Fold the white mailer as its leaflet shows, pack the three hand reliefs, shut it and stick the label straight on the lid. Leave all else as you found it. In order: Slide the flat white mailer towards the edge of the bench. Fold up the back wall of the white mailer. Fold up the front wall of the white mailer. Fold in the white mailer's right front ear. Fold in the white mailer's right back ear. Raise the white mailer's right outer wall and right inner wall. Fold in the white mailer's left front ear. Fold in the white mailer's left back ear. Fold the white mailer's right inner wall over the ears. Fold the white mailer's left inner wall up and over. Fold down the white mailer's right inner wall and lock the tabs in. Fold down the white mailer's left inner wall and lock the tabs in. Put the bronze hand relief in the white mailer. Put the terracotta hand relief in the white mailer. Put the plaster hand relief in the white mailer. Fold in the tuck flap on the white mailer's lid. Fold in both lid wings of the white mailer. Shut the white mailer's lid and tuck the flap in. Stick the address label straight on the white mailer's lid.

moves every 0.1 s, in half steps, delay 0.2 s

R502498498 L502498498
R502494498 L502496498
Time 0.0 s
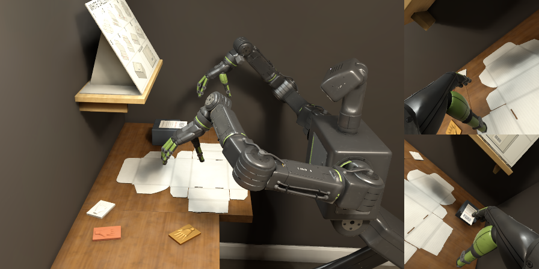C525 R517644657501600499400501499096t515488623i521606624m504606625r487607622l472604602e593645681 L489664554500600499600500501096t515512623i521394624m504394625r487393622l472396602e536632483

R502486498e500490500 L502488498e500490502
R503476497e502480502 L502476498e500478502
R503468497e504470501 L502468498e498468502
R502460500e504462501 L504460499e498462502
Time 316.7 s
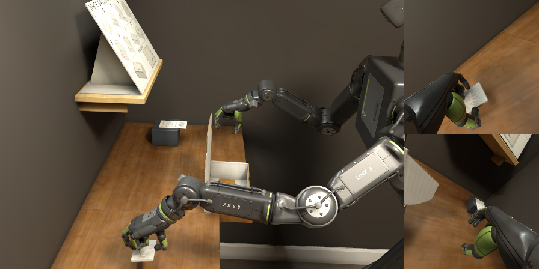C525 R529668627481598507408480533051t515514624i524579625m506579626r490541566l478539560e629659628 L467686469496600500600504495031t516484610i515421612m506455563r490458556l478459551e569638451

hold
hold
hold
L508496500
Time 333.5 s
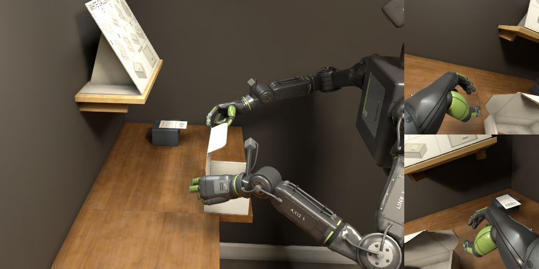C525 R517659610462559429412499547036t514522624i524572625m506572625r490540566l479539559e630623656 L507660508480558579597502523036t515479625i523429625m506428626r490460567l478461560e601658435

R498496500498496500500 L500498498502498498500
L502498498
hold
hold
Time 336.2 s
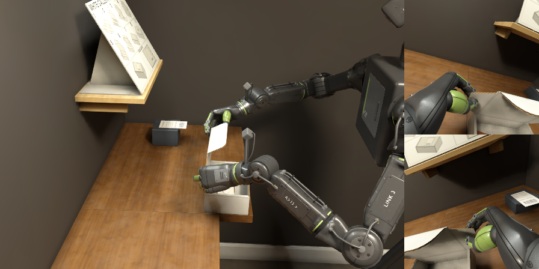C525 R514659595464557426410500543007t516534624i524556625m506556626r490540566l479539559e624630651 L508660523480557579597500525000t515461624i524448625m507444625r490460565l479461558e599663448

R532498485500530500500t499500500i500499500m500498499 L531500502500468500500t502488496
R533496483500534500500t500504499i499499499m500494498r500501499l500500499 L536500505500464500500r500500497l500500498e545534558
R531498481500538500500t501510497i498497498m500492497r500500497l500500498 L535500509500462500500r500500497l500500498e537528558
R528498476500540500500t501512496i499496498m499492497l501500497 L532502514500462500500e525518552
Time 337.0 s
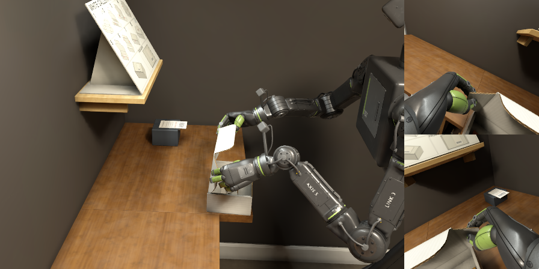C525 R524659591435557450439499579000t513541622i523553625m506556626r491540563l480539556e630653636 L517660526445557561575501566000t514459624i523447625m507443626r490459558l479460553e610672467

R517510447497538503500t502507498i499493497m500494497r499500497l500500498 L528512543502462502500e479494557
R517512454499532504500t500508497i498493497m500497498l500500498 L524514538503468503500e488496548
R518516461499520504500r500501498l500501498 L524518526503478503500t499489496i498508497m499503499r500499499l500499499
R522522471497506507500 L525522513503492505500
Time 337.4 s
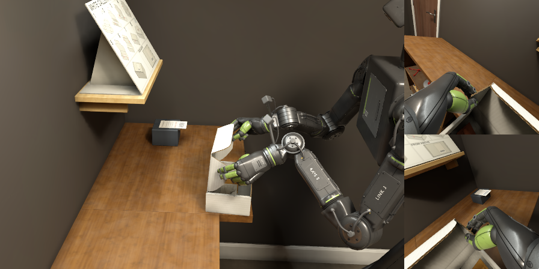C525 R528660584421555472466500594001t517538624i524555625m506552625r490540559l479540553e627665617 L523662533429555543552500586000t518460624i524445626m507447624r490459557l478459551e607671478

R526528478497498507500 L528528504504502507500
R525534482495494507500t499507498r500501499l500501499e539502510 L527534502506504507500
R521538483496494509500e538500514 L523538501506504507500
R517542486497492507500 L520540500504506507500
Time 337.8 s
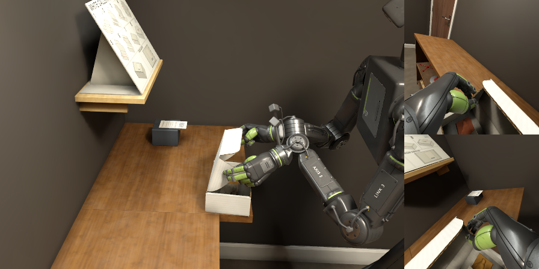C525 R533664581416549477474499596002t517539623i524557626m506554625r490541558l479541552e634667615 L528665534422549539545500589000t517460624i525443627m506447625r490458556l478458551e613672477

R514546491497490505500t499507498r500501499 L518542496504506507500
R513548493497490507500 L513544495505508505500
R509540494499492504500 L509538496505508503500
R503524493 L506522499
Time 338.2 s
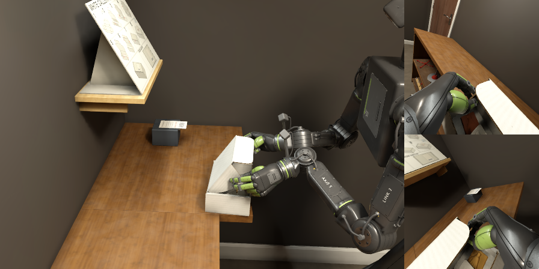C525 R537671581413542474471500596003t516538624i524557625m506554625r490542557l478541551e643667618 L532673533420542542546500589000t517460624i525443627m506446625r490458556l478458551e618674471

Lt499490496i497511496r500499500e496498491
hold
hold
R496504491500496498500t500505498i499495498m500498499
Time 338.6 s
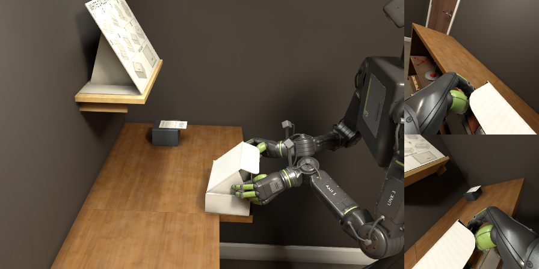C525 R539674581412540473470499595002t515538624i523556625m506554625r490542556l478541551e645666619 L533676532420540544548500588000t516460624i524443627m506446625r490457556l478458551e619674469

Rt500501500i500499500m500499500
R496504493t500498500i500502500m500502500
Rt500496500i500504500m500504500
Rt500490500i500509500m500512500r500499502l500499501
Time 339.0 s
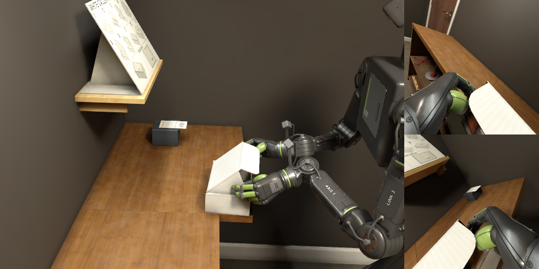C525 R539674581413540472470500595004t515537624i524557625m506554625r490542556l478541551e645666619 L533676532420540544548500588000t516460624i524443626m506446625r490457556l478458551e619674469

Rt500478500i500517499m500524500r500499504l500499503 Li498512495m500503498
Rt500470500i501533498m500532499l500499503
Rt500474500i499527499m500523500r500499506l501499505
Rt500481499i500514500m500513500 L501502504
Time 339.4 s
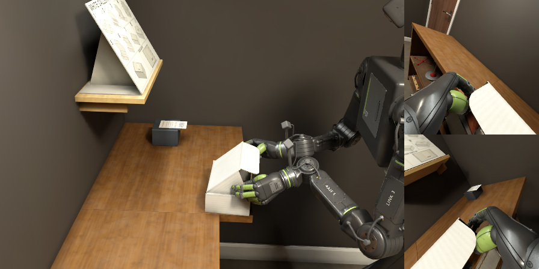C525 R538675580413540471468500595035t515522624i524571625m506572625r490541559l478540553e644666619 L533676532420540544548500588000t516460624i524445626m506446625r490457556l478458551e619674469

Rt500489499i500501501m500504501r500500504l500500503
Rt500493499i500498501m500501500r500500502l500500502
Rt500497500r500500502l500500502
R502498500t501500500
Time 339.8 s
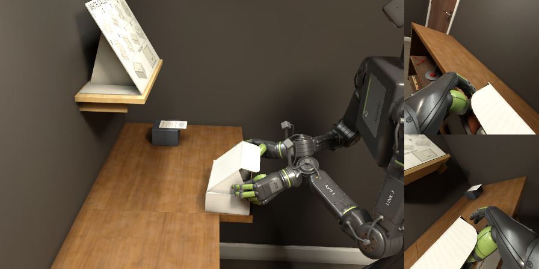C525 R538675580413540471468500595079t515497624i524591625m506591625r490540564l479540558e644666619 L533676532420540544548500588000t516460624i524445626m506446625r490457556l478458551e619674469

R504496499t500502500
R512496499t500504501
R528494498t500505501
R543492501t500506501e530492514
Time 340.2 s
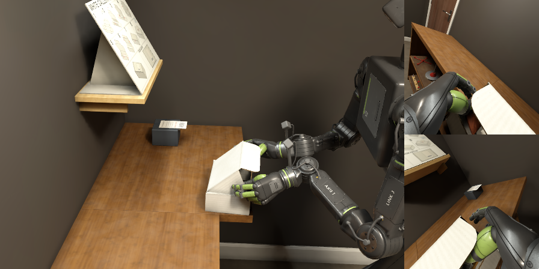C525 R539675580413540471468500595079t515497623i524590625m506590625r490540566l479540559e645666619 L533676532420540544548499588000t516460624i524445626m506446625r490457556l478458551e619674469

R552492503e537486521
R539480518503496497500e525478533
R505456544512490491500e496462560
R472432569521482483500e462434592
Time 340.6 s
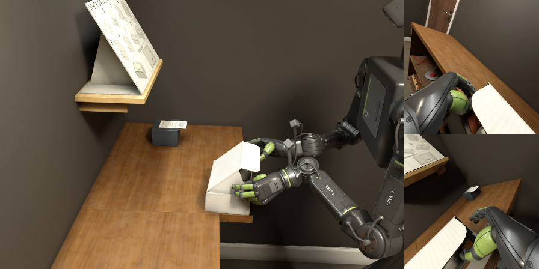C525 R548673581414541471468500595073t515503625i524590625m506590625r490540566l479540559e652663624 L533676532420540544548499588000t516460624i524445626m506446625r490457556l478458551e619674469

R449410588532472477500e441394619 Li497512495m500502499
R443398596541464471500e440360623
R449400586548456467500 Li497511496
R460414562550452467500
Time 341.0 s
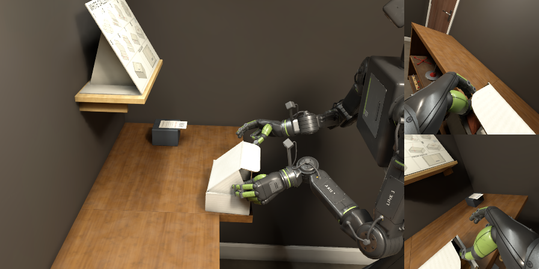C525 R541658598426558467451487586073t515503625i524590625m506590625r490540566l479540559e641641648 L533676532420540544548499588000t516460624i525445626m506446625r490457556l478458551e619674469

R476442513551450471500
R489468459552444475500 Li497512495
R493484408554438476500
R492488373554434476500
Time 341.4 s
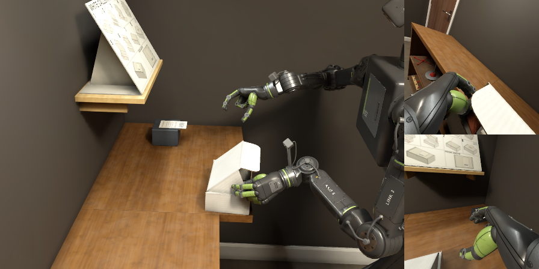C525 R534643606454584472420474554073t515503625i524590626m506590625r490540566l479540559e632622656 L533676533420540544548500588000t516460624i524445626m507446625r490457556l478458551e619674469

R493490358550438473500
R497494360541452471500e352500419
R501510377527474464500
R507532398513500456500
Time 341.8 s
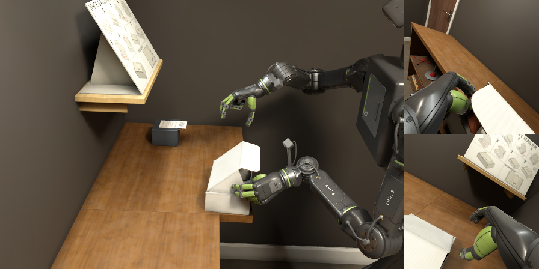C525 R534642580481598492402481501073t515503625i524590626m506590625r490540566l479540559e602626642 L533676533420540544548499588000t516460624i524445626m507446625r490457556l478458551e619674469

R512572414501526447500 L502502502498502500500
R514594430495540446500e450530410
R512564459497528466500e476514452
R506518489
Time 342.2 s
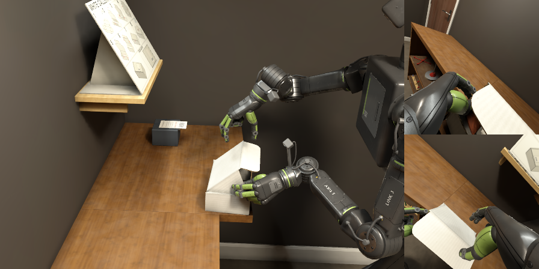C525 R537653559517598499402517506073t515503625i524590626m506590625r490540566l479540559e584629620 L533676533420540544548500587000t516461624i524445626m506446624r490457556l478458551e619674469

Lt501489496i497513495m500501500
hold
Li497512496
hold
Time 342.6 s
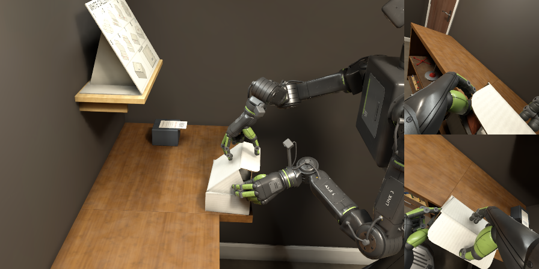C525 R539658556526596497405527513073t515503625i524590625m506590625r490540566l479540559e583629619 L533676533420540544549500587000t516461624i525445626m507446625r490457556l478458551e619674469

R500498500
hold
R500498502
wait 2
R502500500498500502500i500499500m500499500 Lt500489497i496511496
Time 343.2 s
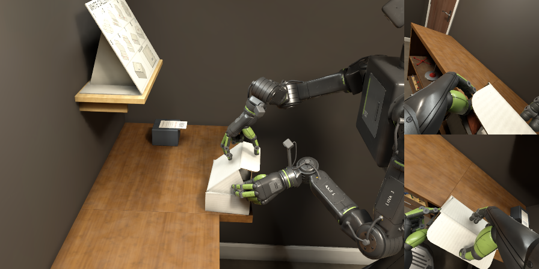C525 R538658556526596497404526513073t515503625i524590626m506590625r490540566l479540559e583629619 L533676533420540544549500587000t516461624i525445626m507446625r490457556l478458551e619674469

R511508502500500510500t500503500m500498500 Lt500495499i498505498m500501500
R519516502504500520500t500507500i500496500m500496500r500500498l500500499 L502500500t500501500i501500500m500499500
R521518502504500520500t500502500i500499500m500499500r499500500l500499500 L504500499t500502500i501498500m500497500
R517512503501500514500t500498500m500501500 L508498498t500504500i500496500m500495500
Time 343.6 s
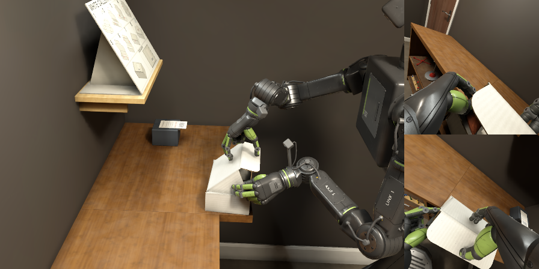C525 R540661556518598498403519514068t515506625i524589625m506589625r490540566l479540559e585631621 L533676533420540545549500587002t516462624i525444626m507446625r490457556l478458551e619674469

R513508501502500508500i500501500r500500501 L516494497t500512499i501485500m500489500r500501502l500501502
R508506500t500497500 L527494492t499515500i499483499m500486500r500503504l500501503
Rt500499500m500499501 L544492485t499511500i499489499r500502506l501502506
L552490477m500494500r500500504l500501504
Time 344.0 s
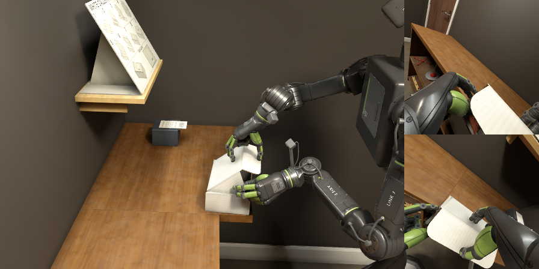C525 R542662557511599498402511514071t515505625i524590625m506590625r490540566l478539559e588633623 L537676532420541545549500587024t516472624i525432626m507435625r490458558l478459552e621674468

L532480467489502494500r500500503e512498469
L505468454475506487500i500501500r500500502l500500502e485494466
Ri500499500m500498500 L484454434454514477500r500500502e457488462
Rm499497500 L475444419434520467500r500500502e434480457
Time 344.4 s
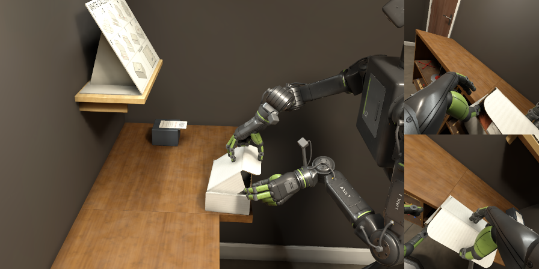C525 R542662557511599498402511514072t515504625i524590625m507591626r490540566l478539559e588633623 L543672525424549542551506586034t515477624i524428625m507429625r490459563l478460557e624674461

L474450424428524470500r500500502l501500501e423472457
R502500502500500500500i500499500 L475464440430528478500e429468454
L476480456441536484500l500500501e443464443
Rm500498500 L473490469452546488500l500501501e454456428
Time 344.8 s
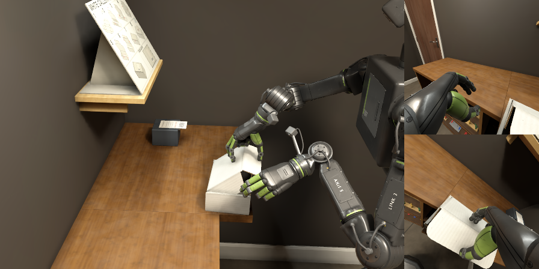C525 R541663557511599498401511514071t515504625i524589625m506590625r490540566l478539559e588633623 L538663508443580520569532565034t515477624i524429625m507429625r490459565l479460558e609668451

L467494478462558484500r500501501e459442415
L460494484467568478500e457426411
L455494491472578475500e455412411
Ri500501500 L458496497477578476500e456412428
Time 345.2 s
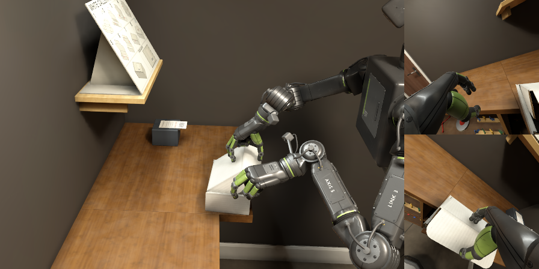C525 R542663557510599499401511514071t515504625i524589625m506590625r490540566l478539559e588633623 L531663502462592513592536518034t515477624i524429625m507429625r490460566l479461559e599655433

L475492499489548486500
L492494502
Ri500499500
Ri500499500
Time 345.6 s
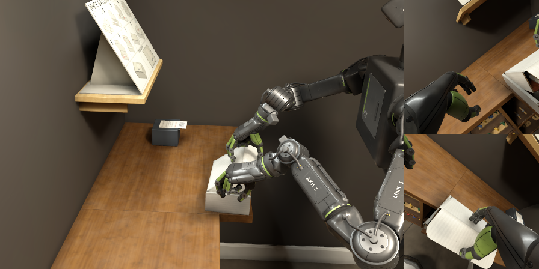C525 R541663557510599499402511514071t515504625i524590625m506589625r490540566l478539559e588633623 L526663501478597514595524480034t515477624i524429625m507429625r490460566l479461559e593643423

L502498502500500500500
hold
R502502500501500506500t500511500i500488500m500499500
R502508500501500516500m501500500
R500512502503500524500t500510500i500501500m500501500
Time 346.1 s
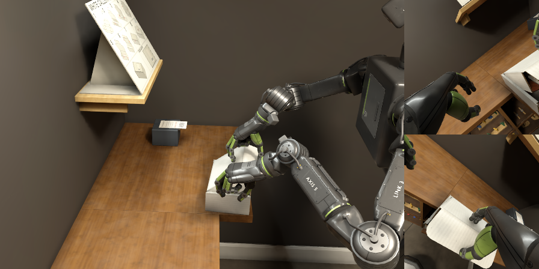C525 R541663557510599499401510514070t515504625i524589625m506589625r490540566l478539559e588634623 L526663501478597514595524480034t515477624i524429625m507429625r490460566l479461559e593643423

R500512502503500526500t500510500
R500512500503500526500t500498500i500499500m500499500
R498510500503500526500t500504499i499493500m500496500r500500499
R498510502503500526500r500500498l501501499
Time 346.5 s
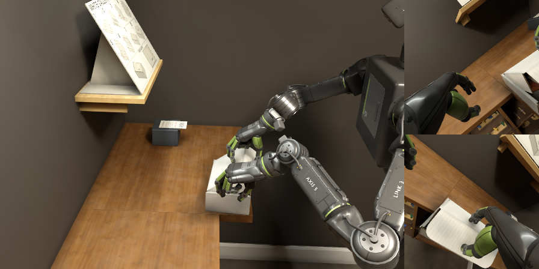C525 R541665557493600501401493514059t515515625i524587625m506590625r490540566l478539559e592636625 L526663501478597514595524480034t515477624i524429625m507429625r490460566l479461559e593643423

R498512502503500526500t500506500i500495500m500496500l501501498
R500512502505500525500t500506500i500495500m500496500r500501498e513510505
R500510502503500526500t500506500e511508504
R498510502503500526500t500506499i500496499m500496499l500500499
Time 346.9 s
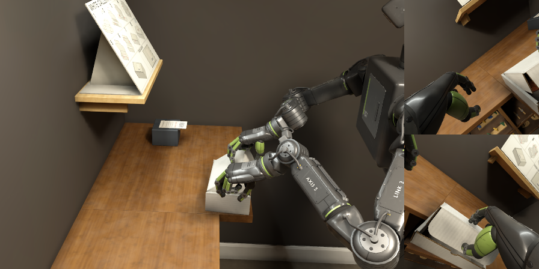C525 R539668557473596504405473513052t515516624i524580625m506585625r490540564l479540558e595639626 L526663501478597514595524480034t515477624i524429625m507429625r490460566l479461559e593643423

R498512500503500526500t500506499i500496499
R498510500504500520500t500506499i500496500m500497500
R498506502502500510500r500500499
Ri500497500
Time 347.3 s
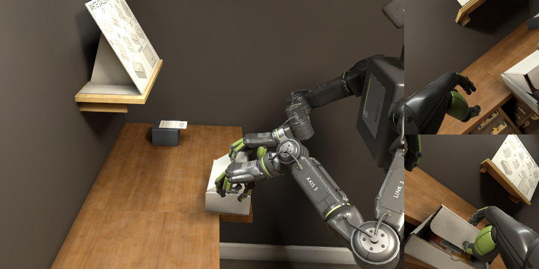C525 R538669557456590506411455512044t514520624i523576625m506581624r490541563l479540557e598642627 L526663501478597514595524480034t515477624i524429625m507429625r490460566l479461559e593643423

Rt501503500
hold
R502506502501500506500
R506518501504500518500
